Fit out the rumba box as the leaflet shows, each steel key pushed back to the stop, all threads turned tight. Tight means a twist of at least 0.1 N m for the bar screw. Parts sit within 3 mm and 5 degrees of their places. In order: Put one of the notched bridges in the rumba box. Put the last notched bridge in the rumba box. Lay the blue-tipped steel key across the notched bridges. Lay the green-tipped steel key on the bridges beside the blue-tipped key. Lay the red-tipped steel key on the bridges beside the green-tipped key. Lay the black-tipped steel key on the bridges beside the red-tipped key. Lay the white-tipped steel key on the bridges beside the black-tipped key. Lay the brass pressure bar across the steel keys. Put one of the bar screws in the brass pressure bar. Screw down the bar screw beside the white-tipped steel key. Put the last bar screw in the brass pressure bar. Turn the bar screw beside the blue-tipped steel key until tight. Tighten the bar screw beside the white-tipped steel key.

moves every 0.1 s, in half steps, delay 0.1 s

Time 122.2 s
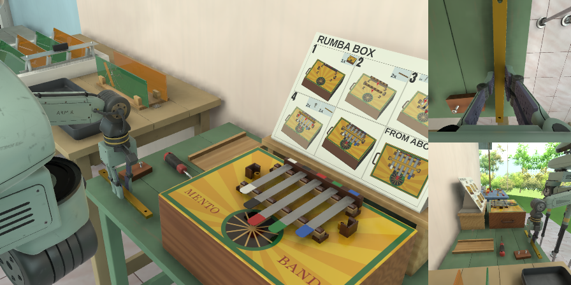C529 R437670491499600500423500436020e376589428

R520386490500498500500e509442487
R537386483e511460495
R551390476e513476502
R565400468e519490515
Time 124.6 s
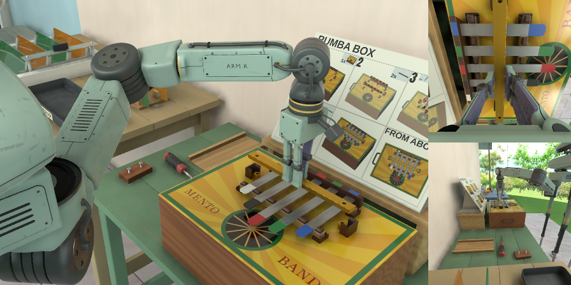C529 R544626439499600500425500434020e455574450

R498512501
hold
hold
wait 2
R498506501
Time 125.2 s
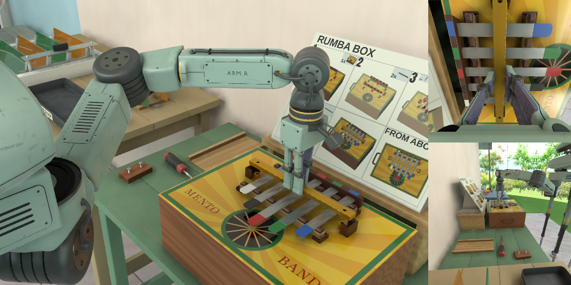C529 R544629439500600500425500434020e455576451

R498518501
R498520501
R500514500
R500506500
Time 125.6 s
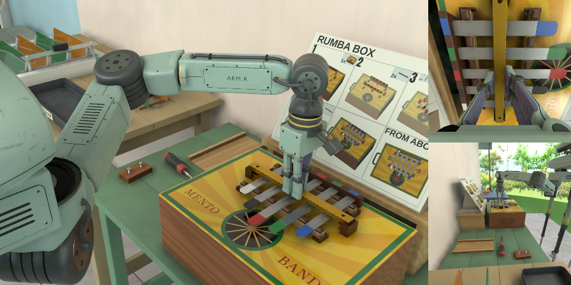C529 R544632439499600501425500434020e455578451

hold
R498500501
hold
R498502501501500502510
R498502501501500502509
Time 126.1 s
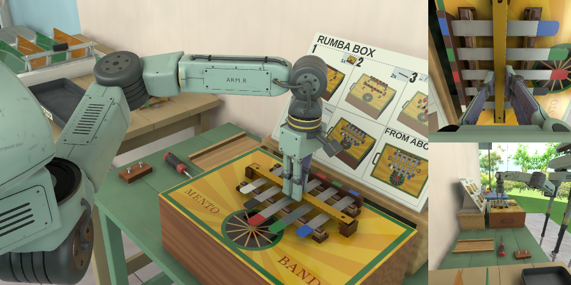C529 R544633439500600500425500434020e455579452

hold
hold
R500496500
R500480500e498482494
